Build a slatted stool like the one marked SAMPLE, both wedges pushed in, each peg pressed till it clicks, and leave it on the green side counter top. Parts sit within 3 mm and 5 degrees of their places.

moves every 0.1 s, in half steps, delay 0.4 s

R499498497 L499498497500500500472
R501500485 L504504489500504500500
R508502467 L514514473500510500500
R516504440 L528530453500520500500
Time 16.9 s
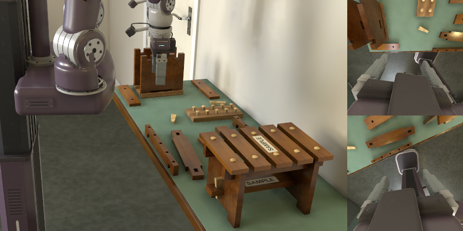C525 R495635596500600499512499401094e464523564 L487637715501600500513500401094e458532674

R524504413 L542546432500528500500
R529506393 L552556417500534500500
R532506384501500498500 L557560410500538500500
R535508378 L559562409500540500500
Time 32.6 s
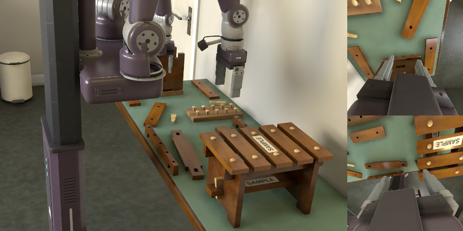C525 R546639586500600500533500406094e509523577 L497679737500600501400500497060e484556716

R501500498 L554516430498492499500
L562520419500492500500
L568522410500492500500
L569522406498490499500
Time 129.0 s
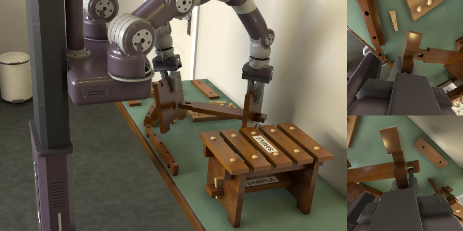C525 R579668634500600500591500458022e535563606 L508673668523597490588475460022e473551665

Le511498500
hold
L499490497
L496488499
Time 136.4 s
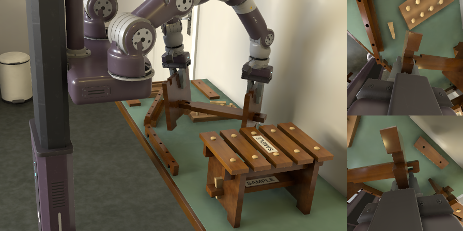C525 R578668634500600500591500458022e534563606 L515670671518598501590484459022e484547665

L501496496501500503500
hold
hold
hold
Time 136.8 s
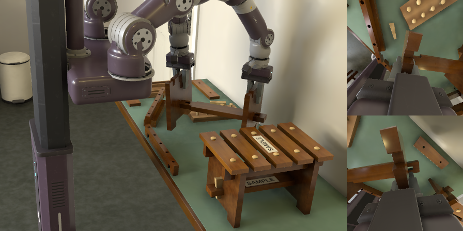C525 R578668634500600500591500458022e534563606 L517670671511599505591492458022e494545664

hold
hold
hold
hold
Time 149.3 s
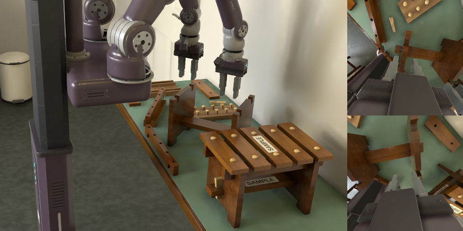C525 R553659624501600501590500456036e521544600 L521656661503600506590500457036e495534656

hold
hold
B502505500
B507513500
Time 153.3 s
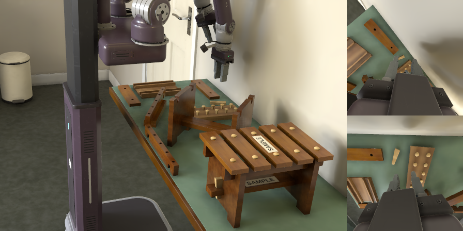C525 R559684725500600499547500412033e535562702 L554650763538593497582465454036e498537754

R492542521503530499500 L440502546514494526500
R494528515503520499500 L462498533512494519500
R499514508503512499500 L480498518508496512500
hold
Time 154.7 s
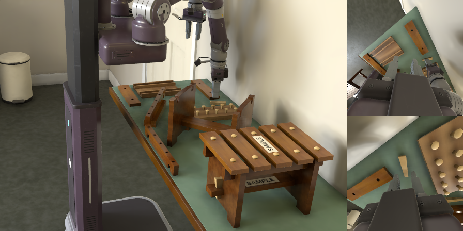C525 R557705736500600500498500400033e534585712 L531653779500600500590500457036e501534765

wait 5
R497514497
R497530497500498500500
R497536497
R499534497
R499528497
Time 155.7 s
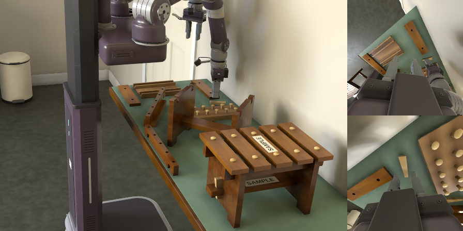C525 R557705736500600500498500400033e534585712 L531653779500600500590500457036e501534765

R499520497
R498510499
hold
hold
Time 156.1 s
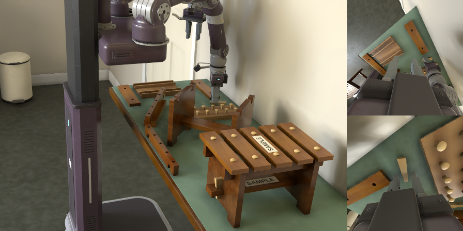C525 R556712736500600500499500400033e535592712 L531653779500600500590500457036e501534765

R499500497500500500467
hold
R499502497500500500510
R499500497
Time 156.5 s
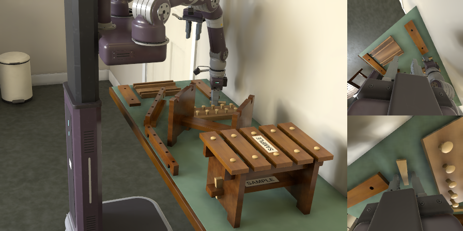C525 R556715736500600500499500400034e535595712 L531653779500600500590500457036e501534765

hold
hold
hold
R499484497500500500508
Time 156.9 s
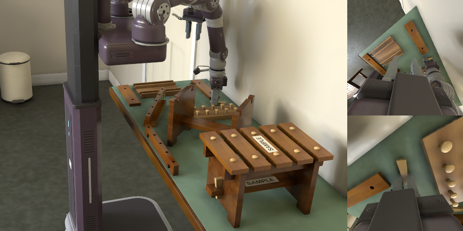C525 R556715736500600500499500400026e535595712 L531653779500600500590500457036e501534765

R499472497
R498462499
R498460499
R499464497
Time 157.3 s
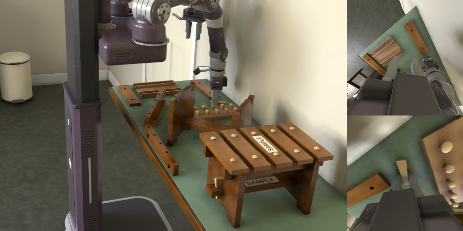C525 R556715736500600500499500400026e535595712 L531653779500600500590500457036e501534765

R499474497
R499486497
hold
hold
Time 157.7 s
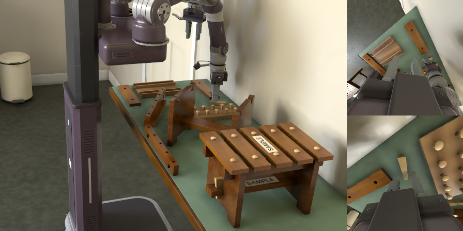C525 R556708736500600500499500400034e534588712 L531653779500600500590500457036e501534765

hold
R499498497502500501500
hold
hold
hold
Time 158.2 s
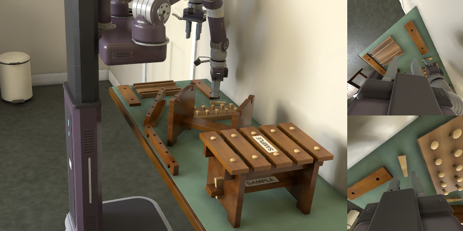C525 R556704736500600500499500400034e534585712 L531653779500600500590500457036e501534765

R498498499
hold
R499506497
R501522498
R501534498
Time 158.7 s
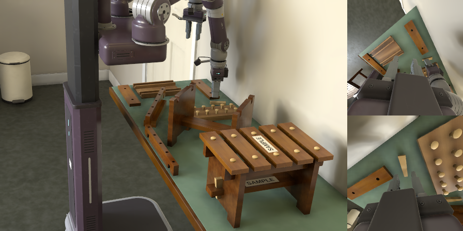C525 R556704736500600500499500400034e534585711 L531653779500600500590500457036e501534765

R499536497
R498532499
R500526500
R499518497
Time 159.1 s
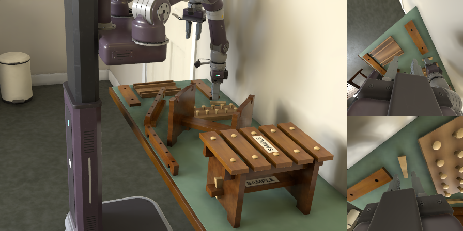C525 R556708736500600500499500400034e535587711 L531653779500600500590500457036e501534765

hold
hold
hold
R499500497500500500466
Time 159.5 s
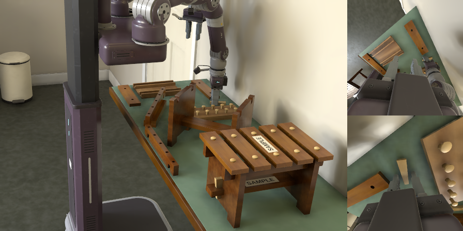C525 R556715736500600500499500400034e535594712 L531653779500600500590500457036e501534765

hold
hold
hold
R498494499
R498484499
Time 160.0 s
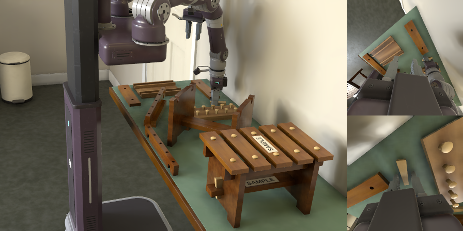C525 R556715735500600500499500400026e535595712 L531653779500600500590500457036e501534765

R498472499
R499462497
R499460497
R499468497
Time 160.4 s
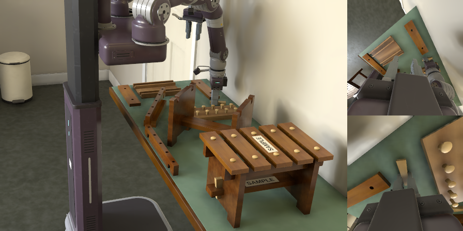C525 R556714736500600500499500400015e535595712 L531653779500600500590500457036e501534765

R499478497
hold
hold
hold
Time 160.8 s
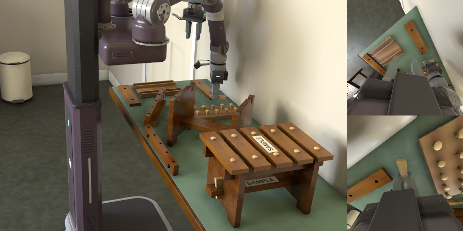C525 R556707736500600500499500400015e535588712 L531653779500600500590500457036e501534765

hold
R495486496506490500500 L499492485495508496496
R490474492511478500500 L500486470488516491500
R486458486517466500500 L501480451480526484500
R483446483523456500500 L502474437474534478500
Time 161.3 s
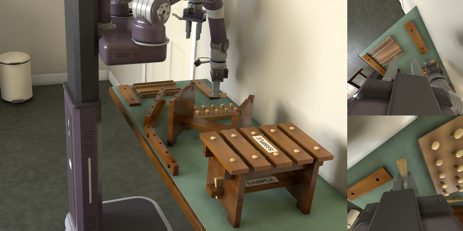C525 R556705736500600500499500400015e534586711 L531653779500600500590500457036e501534765

R482438480527450495500 L504468427472540472500
R480434480530446494500 L506464421471542468500
R476432478531444490500 L507462419473542462500
R476430478532444488500 L508462420473542458500
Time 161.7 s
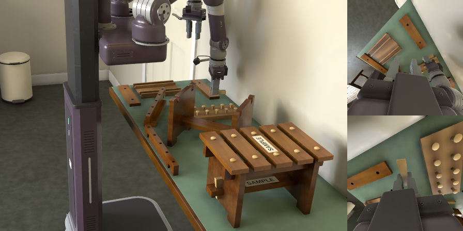C525 R555700735500600508514508401015e534579709 L531651773505599492585491447032e498532764

R476430478532444484500 L506462421476540457500
R477430481533444480500e457472426 L505460423476538457500e492502499
R477430481532446478500e465468438 L504464431481532459500e495502502
R477430481532448476500e471466446 L506470445484524464500e500502500
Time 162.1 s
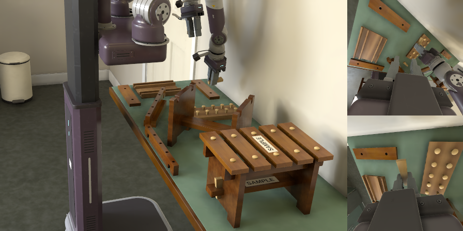C525 R551687731498596528551525418015e528569693 L533644758521593469560462429032e493528762

R477428481534450472500e475464452 L503478458489518472500e502504501
R477428481533452469500e479464458 L500482470492512480500e500504500
R480436484529460473500e485468467 L498490482495506490500e500504500
R483446487526466476500e488478474
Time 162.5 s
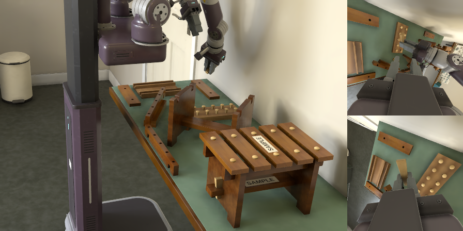C525 R546671726496587549582531452015e518563677 L534636742536577448524438425032e490528761

R486460491520474482500e497480484 Le502500501
R492472493513484488500e503486493
R495486496507492494500e503492497
Re503498499
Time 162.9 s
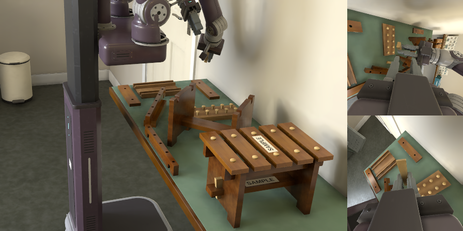C525 R542657722494575566598517488015e512555667 L534633736542568440507432427032e490528761

hold
L498498499
hold
B499497500
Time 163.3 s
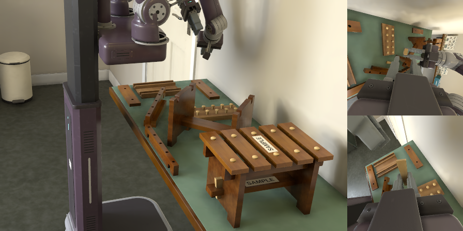C525 R540651721493569572600507503015e512552665 L535633735542568440507431428032e491528761

B497492500
B495486500
B493480500
R498496493 B491474500
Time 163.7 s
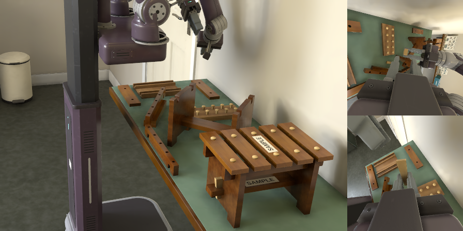C525 R540651721493569572600508503015e512552665 L535633736542568440507431428032e491528761

B489469499
B487464499
B485458500
B483453500
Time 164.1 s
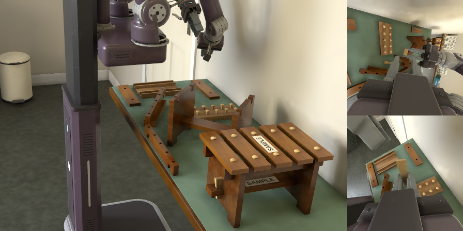C525 R540651714493569572600508503015e512552659 L535633729542568440507431428032e491528755

B482449499
B480445499
B479441499
B478438499
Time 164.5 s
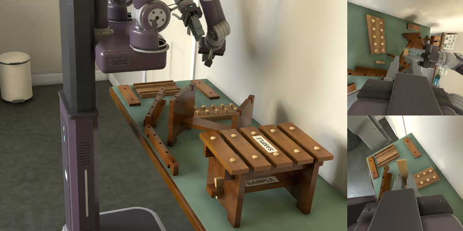C525 R540651696493569572600508503015e512552642 L535633711542568440507431428032e491528739

B477436499
B476434499
B476431499
B476431499
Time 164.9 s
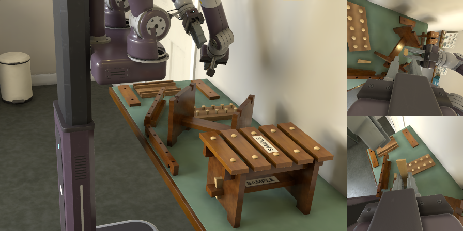C525 R540651670493569572600508502015e512552617 L535633685541568440507431428032e491528714

B475430500
B475430500
B475430499
B475432499
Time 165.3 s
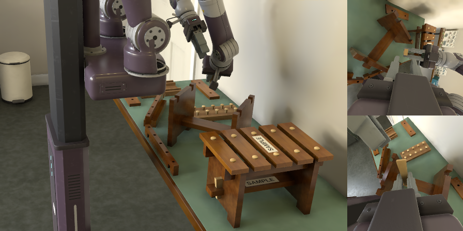C525 R540651639493569572600508502015e512552587 L535633654541568439507431428032e491528684

B476434499
B477436499
B478438499
B479441499
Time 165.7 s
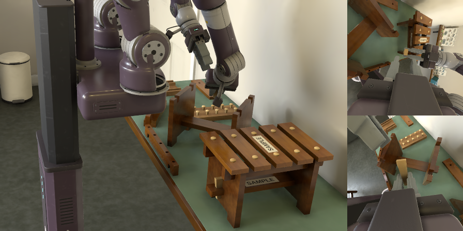C525 R540651607493569572600508502015e512552555 L535633622541568439507432427032e492528652

B481445499
B482449500
B483454500
B485458499
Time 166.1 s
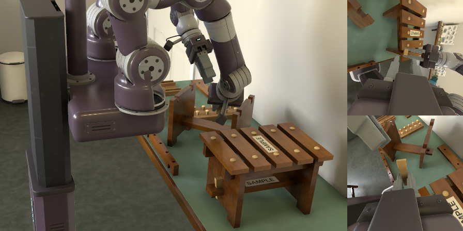C525 R540651577494569573600508502015e511552525 L535633592541568439506432427032e492528622

B487463499
B489469500
B491475500
B493480500
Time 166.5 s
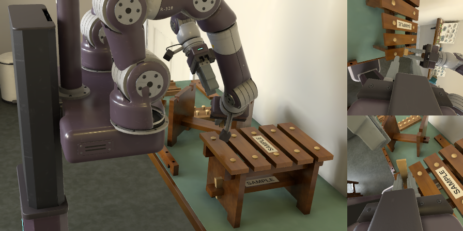C525 R540651554494568573600508502015e511552502 L535633569541568439506432427032e491528598

B495486500
B497493500
hold
hold
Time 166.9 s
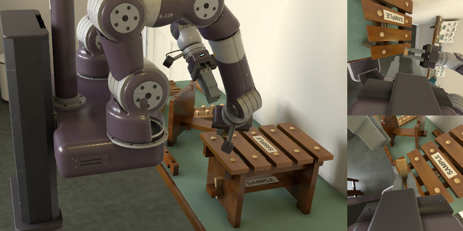C525 R540651541494568573600508502015e511552487 L535633555541568439506432427032e491528583

hold
hold
hold
L503508486
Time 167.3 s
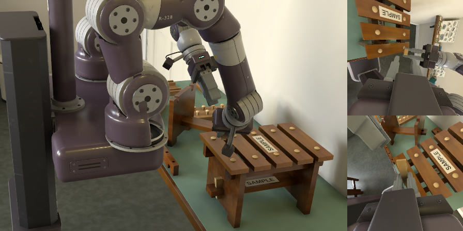C525 R540651538494569573600508502015e511552483 L535633553541568439506432427032e491528579

L506516479499500502500
L506520477
L508520478501498503500
L508518479
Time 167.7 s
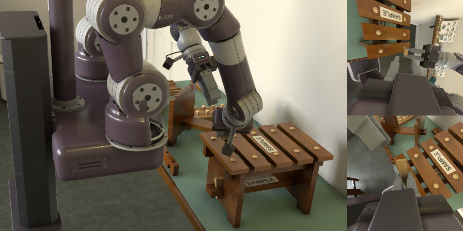C525 R540651538494569572600508502015e511552483 L535633553541568439506432427032e491528579

L507516481
L507514486
L507512488
L503506493
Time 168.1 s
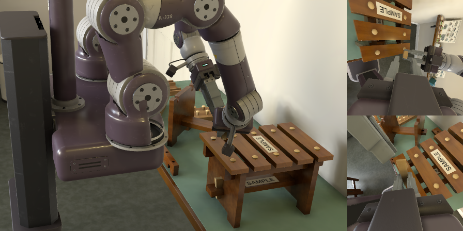C525 R540651538494569572600508501015e511552483 L537638548540569440508432427032e496531577

hold
hold
L496498499500500500468
hold
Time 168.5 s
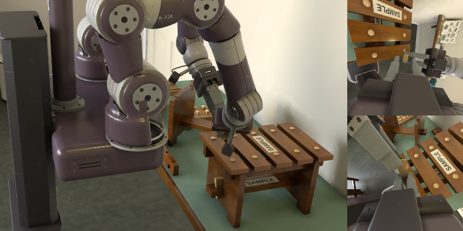C525 R540651538494569572600508501015e511552483 L539641545540569440508432427032e500534576

L498500499
hold
hold
hold
L498498499
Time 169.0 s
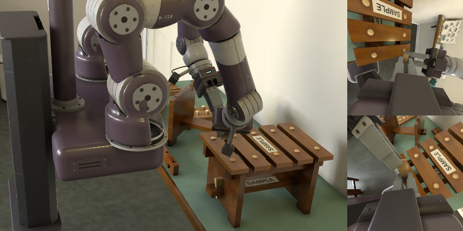C525 R540651538494569572600508502015e511552483 L539641545540569440508432427011e500534575

R498498499501500498517
hold
hold
hold
R499496497
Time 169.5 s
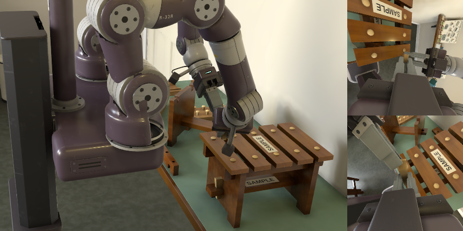C525 R540651538493569572600508502015e511552483 L539641545540569440508432427011e500534576

R500488489
R499478478e505476491 Le498500499
R499470468e509464488 Le496500499
R501466464e506464485 L497498501e496500499
R501470468 L494498517503502497500
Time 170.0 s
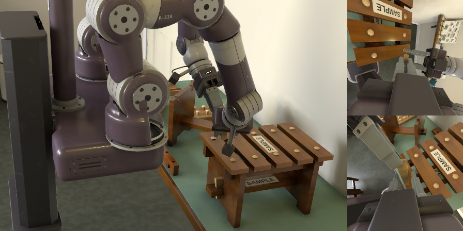C525 R540651538494569572600507502032e511551483 L539641545540569440508432427011e500534576

R501478479 L488500538508504495500
R499488491 L478500564514504492500
R497496497 L474500588516506491500
L469500606519508490500
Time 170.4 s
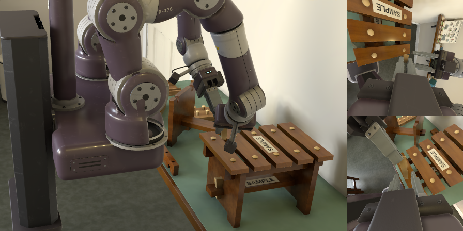C525 R541645532494569573600507501032e511545480 L539641545540569440508432427011e500535576

L468502614523510489500
L468502616525510490500
L468502616525508490500
L467502618525508490500
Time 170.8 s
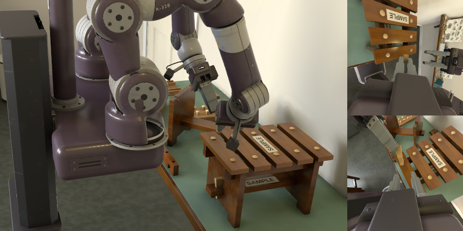C525 R541642529494569573600507502032e510543478 L536641558542571444502438422011e495533583

L467502618525510490500
L466500620525510490500
L466500620524510492500
L466502620524510492500
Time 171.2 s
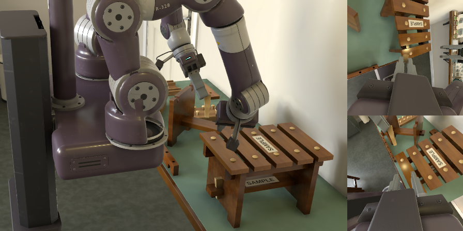C525 R541642529494569572600507502032e510543478 L529642583545576453492452413011e486533594

L467502618526510493500
L466500620526510493500
L467500618526510493500
L466500620526508493500
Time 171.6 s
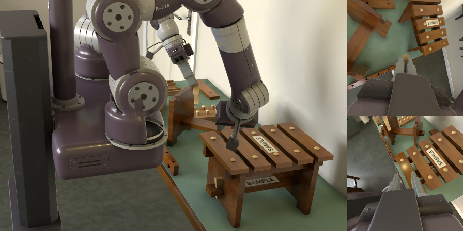C525 R541642529494569572600507502032e510543478 L522642609548580463482468407011e478534604

L468506614526508493500
L474538593528510493500
L482574566530512494500
L494598534530512494500
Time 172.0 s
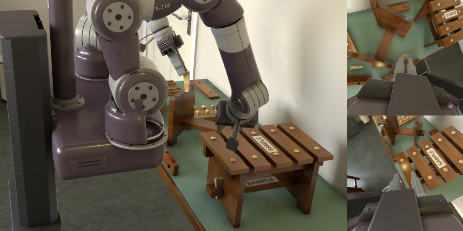C525 R541642529494569572600507502032e510543478 L515642635550583474473486405011e472538612

L498606512527510495500
L500604500522506498500
L505596493516506502500
L506568496514506503500
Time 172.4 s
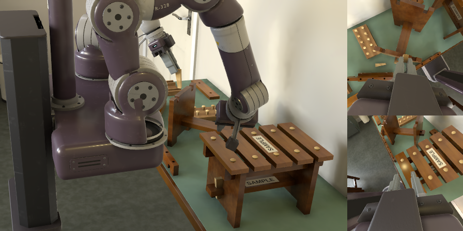C525 R541642529494569572600507502032e510543478 L509651655553584485465506407011e468548622

L505540498509504499500
L502518494
hold
hold
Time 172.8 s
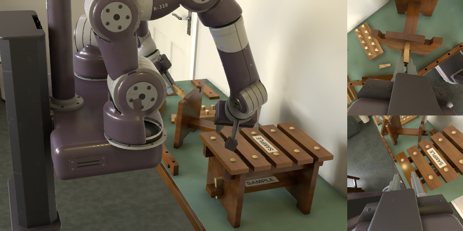C525 R540642529494569572600507502032e510543478 L508671657555584496460522411011e469562627

hold
hold
hold
hold
